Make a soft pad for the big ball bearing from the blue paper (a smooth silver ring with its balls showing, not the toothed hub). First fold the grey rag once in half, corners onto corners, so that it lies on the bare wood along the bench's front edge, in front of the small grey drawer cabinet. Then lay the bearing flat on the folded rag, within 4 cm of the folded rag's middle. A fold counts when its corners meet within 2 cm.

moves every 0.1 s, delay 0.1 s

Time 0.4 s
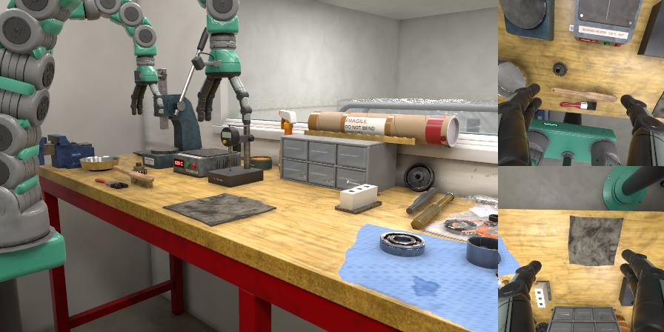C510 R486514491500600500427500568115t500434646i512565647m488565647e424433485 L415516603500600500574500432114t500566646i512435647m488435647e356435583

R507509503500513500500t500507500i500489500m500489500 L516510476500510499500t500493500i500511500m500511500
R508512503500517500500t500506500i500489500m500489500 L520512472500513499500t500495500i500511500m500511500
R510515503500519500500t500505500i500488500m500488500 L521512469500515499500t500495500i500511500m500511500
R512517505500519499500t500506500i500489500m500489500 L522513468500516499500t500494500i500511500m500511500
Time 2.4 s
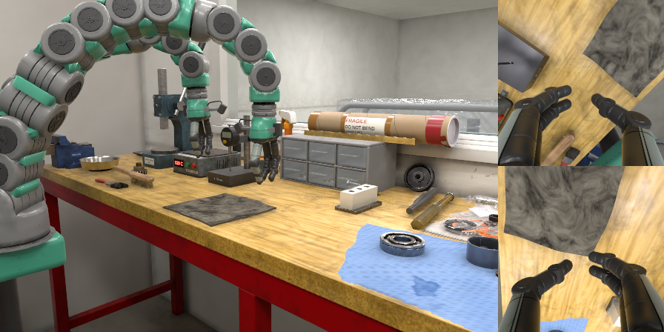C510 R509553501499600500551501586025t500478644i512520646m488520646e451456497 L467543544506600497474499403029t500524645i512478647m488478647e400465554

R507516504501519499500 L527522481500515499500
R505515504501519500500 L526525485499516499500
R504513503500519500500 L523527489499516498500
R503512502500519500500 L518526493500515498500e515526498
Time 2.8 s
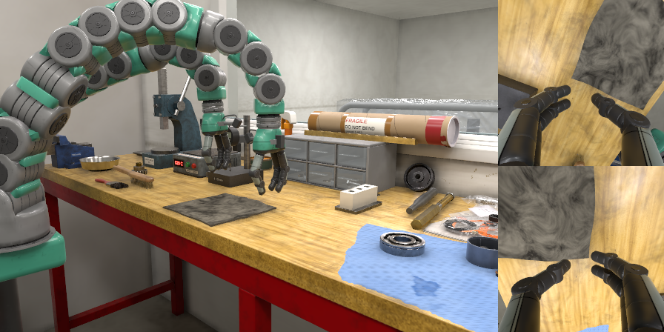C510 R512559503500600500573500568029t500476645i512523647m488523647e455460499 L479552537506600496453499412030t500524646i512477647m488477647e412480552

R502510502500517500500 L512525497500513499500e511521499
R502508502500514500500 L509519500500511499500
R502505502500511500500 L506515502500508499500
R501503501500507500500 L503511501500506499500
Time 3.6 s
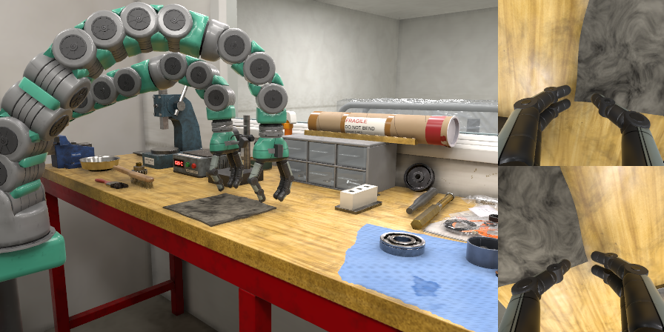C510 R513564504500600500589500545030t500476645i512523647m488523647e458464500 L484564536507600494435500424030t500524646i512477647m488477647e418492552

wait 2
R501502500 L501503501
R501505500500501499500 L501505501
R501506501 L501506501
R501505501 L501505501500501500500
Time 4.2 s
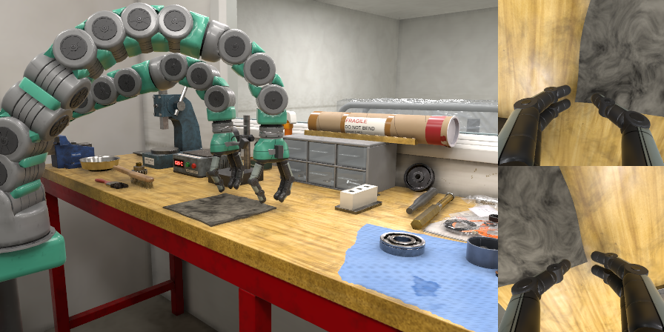C510 R513565504500600500590500545030t500476645i512523647m488523647e458465501 L484565536507600494435500424030t500524646i512477647m488477647e418493552

R501505500 L500506501
R500505500 L500505501
R500505500 L500504500
R500504500 L500505500
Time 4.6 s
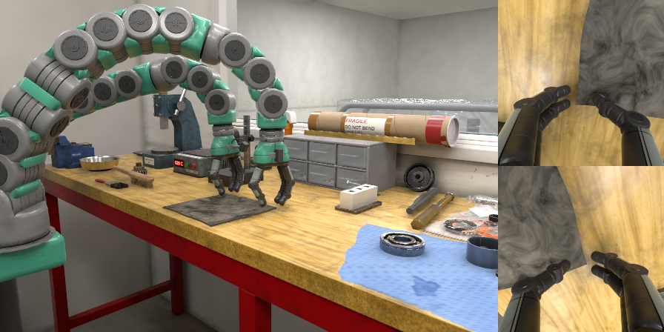C510 R514567504500600500590500544030t500476645i512523647m488523647e458466501 L485567537507600494434500425030t500524646i512477647m488477647e418493553

R499504500 L499505500
R499504500 L499505500
R500505500 L500505500
R500500500t500499500 L500500500
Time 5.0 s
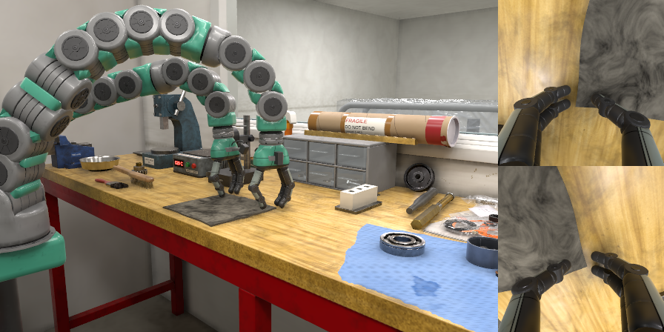C510 R514569504501600500590500544029t500477645i512523647m488523647e459467501 L485569537507600494434500425029t500524646i512477647m488477647e418494553

hold
hold
Lt500501500
Rt500499501
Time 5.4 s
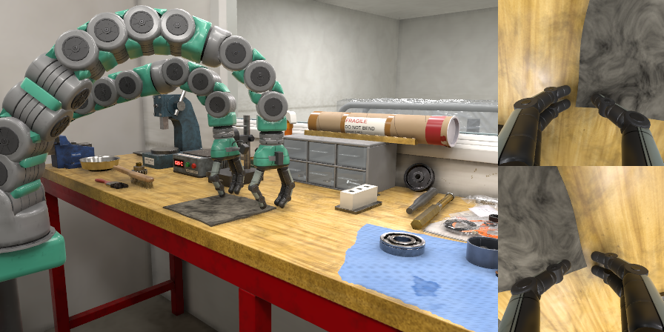C510 R514569504500600500590500544029t500476645i512523647m488523647e459467501 L485568537507600494434500425030t500524645i512477647m488477647e418494553

hold
Rt500502501i500497500m500497500 Lt500497500i500503500m500503500
R499500499t500505500i500495500m500495500 L499500499t500495500i500506500m500506500
R498500499t500505500i500495500m500495500 L498500499
R497501499t500506500i500495500m500495500 L498501498t500495500i500506500m500506500
R497501499t500505500i500495500m500495500 L498501498t500495500i500506500m500506500
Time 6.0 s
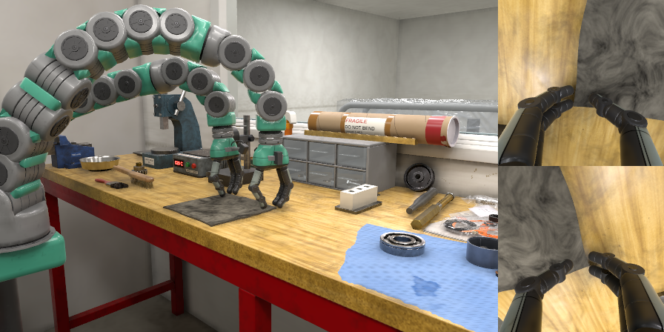C510 R513568504500600500590500544021t500480646i512518647m488518647e459466501 L484568536507600494434500425021t500520645i512482647m488482647e418493552

R497501499t500505500i500495500m500495500 L498501498t500495500i500506500m500506500
R497501499t500506500i500495500m500495500 L499501498t500495500i500506500m500506500
R497502499t500506500i500495500m500495500 L499501497t500495500i500506500m500506500
R498503499t500506500i500495500m500495500 L499502497t500495500i500506499m500506499
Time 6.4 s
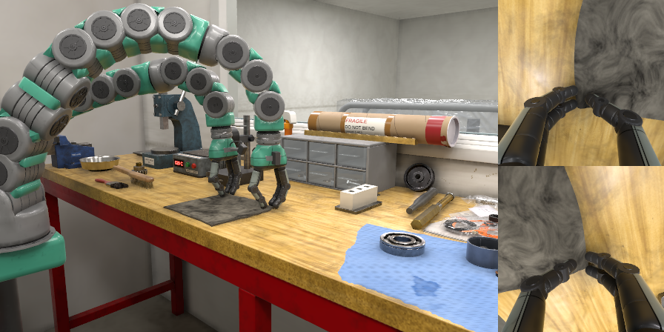C510 R512568503501600500590500544010t500486646i512513647m488513647e458466501 L483569535506600494434500425009t500514645i512488647m488488647e417492552

R498502499t500506500i500494500m500494500 L499502497t500495500i500506499m500506499
R498502499t500505500i500494500m500494500 L499502498t500496500i500506500m500506500
R498503499t500505500i500494500m500494500 L499502498t500496500i500505500
R498503499i500494500m500494500 L499502497t500501500i500506500m500506500
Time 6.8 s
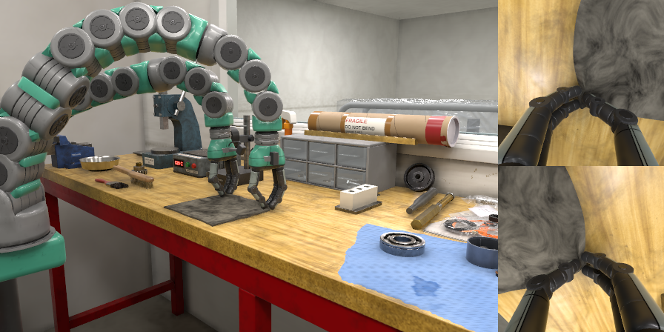C510 R511569503500600500590500544000t500492646i512508647m488508647e457465501 L483568534506600494434500425000t500510646i512493647m488493647e417492551

Rt500500499i500493499m500493499 Lt500499500i500504499m500505499
Rt500507497i500492497m500493497 Lt500489495i500510495m500510495
Rt500517492i500485493m500485493 Lt500479490i500516492m500516492
Rt500526486i500479489m500480489 L500502499t500473485i500521488m500521488
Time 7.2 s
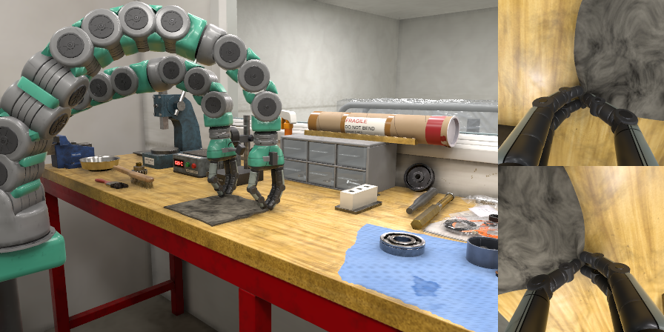C510 R510569502500600500590500544000t500492646i512506648m488506648e456465500 L482568534506600495434500425000t500510646i512496647m488495647e416491551

Rt500527484i500478487m500478487
Rm500479488
R501502500
R500498499i500478488 L500497499
R499493499 L499493498
R498487498 L498486497
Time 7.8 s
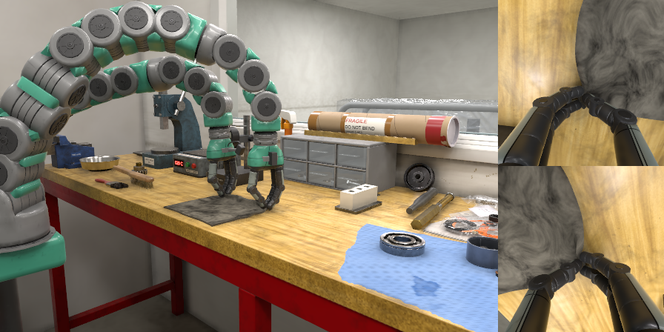C510 R510568502500600500590500544000t500494645i512506648m488505647e456465500 L482568534506600494434500425000t500509645i512497647m488495647e416491550

R498483497 L497482497
R497483497 L497482497
R497486498 L498485498
R499490499 L498490498
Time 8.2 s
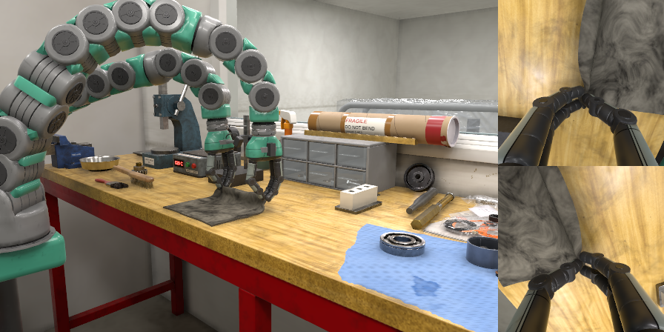C510 R509562501501600500590499544000t500494645i512506648m488505647e453461499 L481562533507600494434500425000t500509645i512497647m488495647e415487550

R500494499 L499494499
R500497499
hold
hold
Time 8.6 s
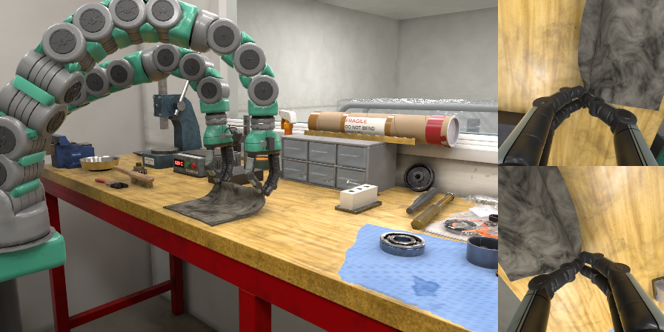C510 R508559501501600500590500544000t500494645i512506648m488505647e452459499 L480559532507600494434500425000t500509645i512497647m488495647e414486550

hold
R497495498501500499500 L497494498500500499500
R494488495502500498500 L494488494501500497500
R488481489504500496500 L487481488502501494500
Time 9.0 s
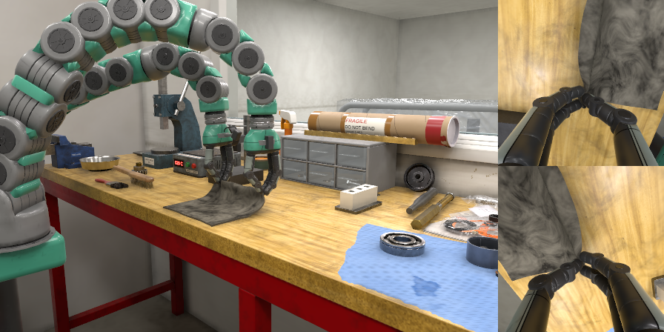C510 R507558500501600501590498544000t500494645i512506648m488505647e452458498 L480557532508600494434501425000t500509645i512497647m488495647e414485549

R482479483505500494500 L481480483503502492500
R475482478505499494500 L476480478504502491500
R473487476506499494500 L473487476504501491500
R472494474506500494500 L471495474504501491500
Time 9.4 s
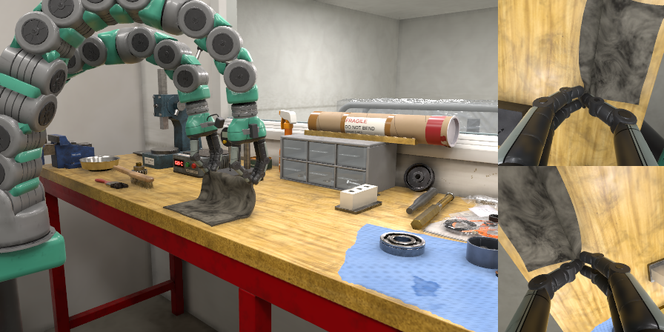C510 R500550493510599508589487544000t500494645i512506648m488505647e440450490 L472550524519598499433512427000t500509645i512497647m488495647e400471541

R471499474505500494500 L470500474504501491500
R471509475505500494500 L471507475504501492500
R474514477506500494500 L473515477504502492500
R477522480506500495500 L477523481503502492500
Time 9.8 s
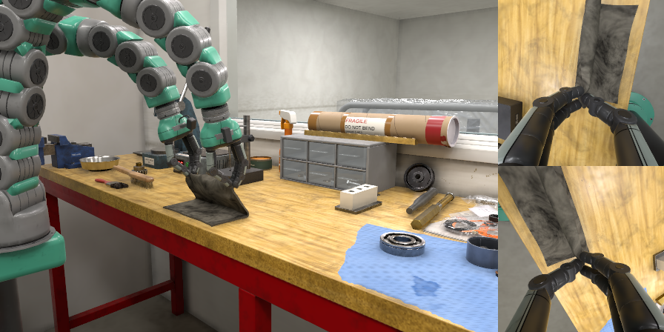C510 R488551482519597517587475543000t500494645i512506648m488505647e425445475 L460551514532595504434525429000t500509645i512497647m488495647e382463526

R481525483505500494500 L481526484503501491500
R487524488505500493500 L487524488504501491500
R490521492505500494500t500525485 L491521492504501491500
R494515495504500496500 L494515496503501493500
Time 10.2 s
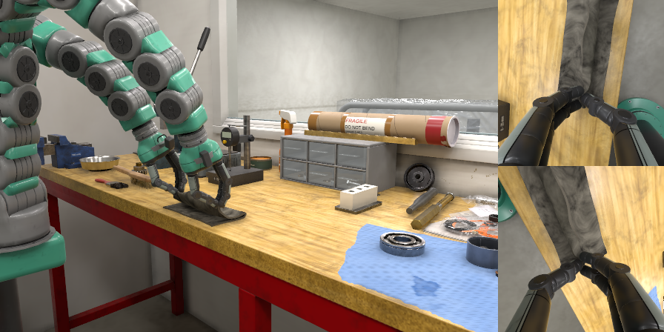C510 R481561476528593525584464540000t500495645i512506648m488505647e418450458 L453561507544590507437537432000t500509645i512497647m488495647e369466513

R497510497503500497500 L496510497502501496500
L498505498501501498500
R500501500
hold
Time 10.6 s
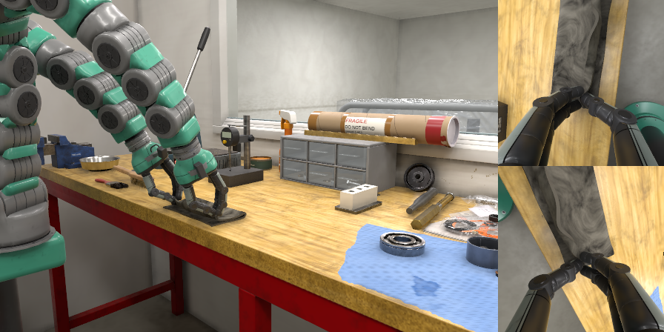C510 R480565475531591528583459539000t500495645i512506648m488505647e416454451 L452565507549587509438542433000t500509645i512497647m488495647e365470508

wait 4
Rt500524485i500479488m500480489 Lt500476486i500519489m500520489
Rt500508495i500495496m500496497 Lt500486492i500509494m500510494
Rt500473503i500527502m500528503 Lt500505498i500490498m500492498
Rt500452502i500545500m500546501 Lt500519500i500478500m500481499
Rt500451501i500544500m500545500 Lt500522501i500475500m500478500
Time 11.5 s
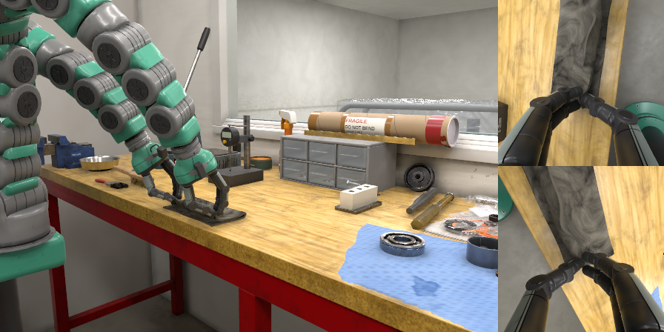C510 R480565475531591528583460539014t500485647i512516649m488516649e416454451 L452565506549587509438542433000t500510644i512493645m488492645e365470508

Rt500466497i500529498m500529498 Li500481501m500481501
R500501500t500477497i500517497m500517497 Lt500507501i500491501m500491501
Rt500481497 Li500498500
Rt500491498
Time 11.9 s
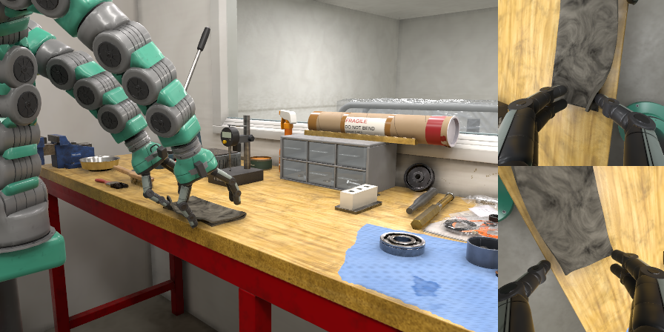C510 R480565475531591528583460539095t500442646i512554647m488554648e416454451 L452565507549587509438542433041t500530645i512471647m488472646e365470508

Rt500500499 Li500501500
Rt500503501 Lm500501500
Rt500503501
Rt500502501
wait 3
R500499500 L500499500
R500494500 L500495501
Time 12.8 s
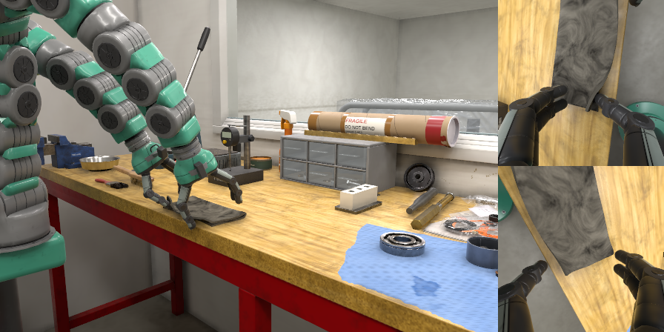C510 R480565475531591528583459539100t500441646i512558646m488558647e416454451 L452565507549587509438542433040t500529646i512472647m488472647e365470508

R500487500 L499489502
R503477499499499500500 L497480503
R508470497498497500500e494483512 L495472506
R521468492496494499500 L491465512500500502500
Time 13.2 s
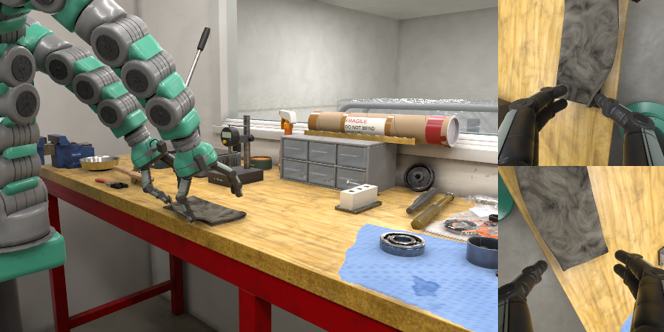C510 R480559475531591528582460540100t500441646i512558646m488558647e414451452 L451560507549587509438542433040t500529646i512472647m488472647e363467509

R533472488493491499500 L486462519499500504500
R546481483491489499500 L481464527499500507500
R550493481491488499500 L476469533499500510500
R552500480490487499500 L474474537499500511500
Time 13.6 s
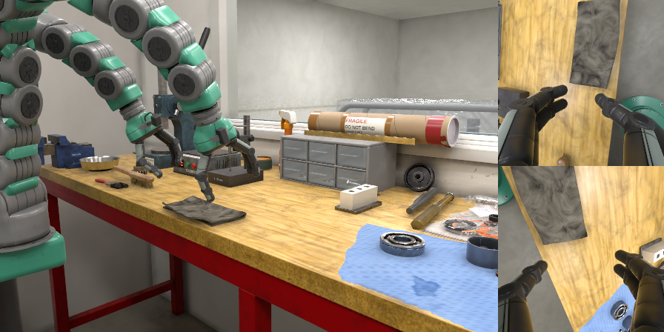C510 R493547470529593523577463553100t500441646i512558646m488558647e421446456 L445545515545589508436538433040t500529646i512472647m488472647e357455517

R553502480490488498500 L473478538499500511500
R553502481490488498500 L473478539499500511500
R553501480490488497500 L472478539498500512500
R553502480490487498500 L472479540498501512500
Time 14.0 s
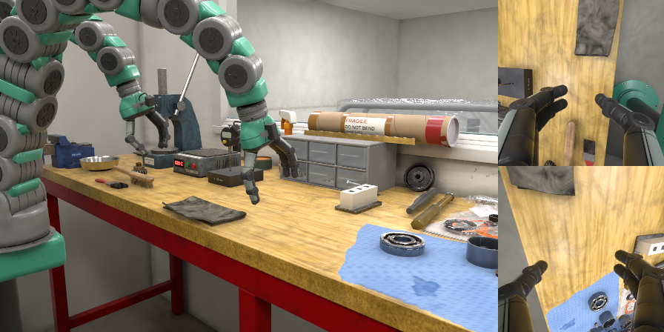C510 R515547461526595516565471570100t500441646i512558646m488558647e440452457 L434535530532595505431527433040t500529646i512472647m488472647e353445531

R553501480489488497500 L473479539499501512500
R553502480489488498500 L474480538499500512500
R553503480490488498500 L476481535499500511500
R549503480490488498500 L481483529499501511500
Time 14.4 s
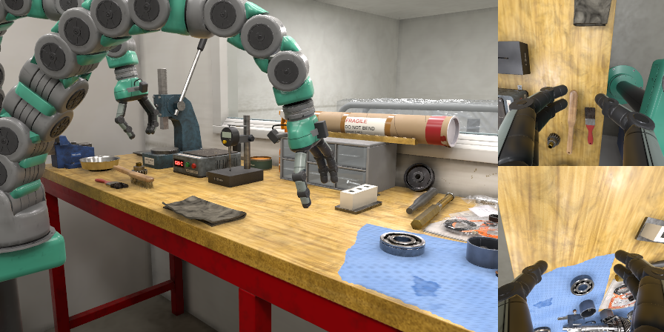C510 R537547453526596507550481584100t500441646i512558646m488558647e459462458 L422526546517599502427514433040t500529646i512472647m488472647e350437546

R547503480491489497500 L485487523499501511500
R542507482492490497500e533533497 L490491516499500509500
R537512482492491498500e530535493 L494495510500500506500
R533515482493492498500 L496497507500500504500
